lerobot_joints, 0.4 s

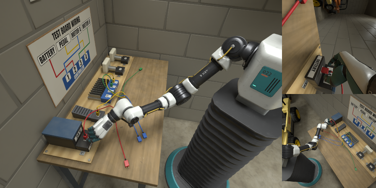R joints 29 19 66 17 -32 -64, 662 -447 84, 52 -60 -60, 78 62 6, 19, tips 13 25 124, 15 75 125, 7 44 66, -10 42 58, -22 41 53. Torso joints 427. Base. Camera 784 21 782, -51 -53 -68, -76 65 6
{"j1.pos": 29.0, "j2.pos": 18.7, "j3.pos": 65.7, "j4.pos": 17.3, "j5.pos": -31.8, "j6.pos": -64.0, "grip.pos": 20, "thumb_x.pos": 13.4, "thumb_y.pos": 25.4, "thumb_z.pos": 123.6, "index_x.pos": 15.0, "index_y.pos": 74.8, "index_z.pos": 125.4, "middle_x.pos": 6.6, "middle_y.pos": 43.6, "middle_z.pos": 66.3, "ring_x.pos": -9.7, "ring_y.pos": 41.6, "ring_z.pos": 58.5, "little_x.pos": -22.2, "little_y.pos": 40.8, "little_z.pos": 52.9, "t1.pos": 426.9, "forward.pos": 0.0, "left.pos": 0.0, "turn_left.pos": 0.0}

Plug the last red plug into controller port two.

{"j1.pos": 16.8, "j2.pos": 14.1, "j3.pos": 90.5, "j4.pos": 10.2, "j5.pos": -46.1, "j6.pos": -45.6, "grip.pos": 21, "thumb_x.pos": 14.5, "thumb_y.pos": 22.1, "thumb_z.pos": 124.0, "index_x.pos": 15.0, "index_y.pos": 71.5, "index_z.pos": 125.4, "middle_x.pos": 6.6, "middle_y.pos": 43.7, "middle_z.pos": 73.7, "ring_x.pos": -9.7, "ring_y.pos": 40.2, "ring_z.pos": 65.0, "little_x.pos": -21.2, "little_y.pos": 39.8, "little_z.pos": 57.3, "t1.pos": 427.0, "forward.pos": -0.1, "left.pos": 0.1, "turn_left.pos": 0.0}
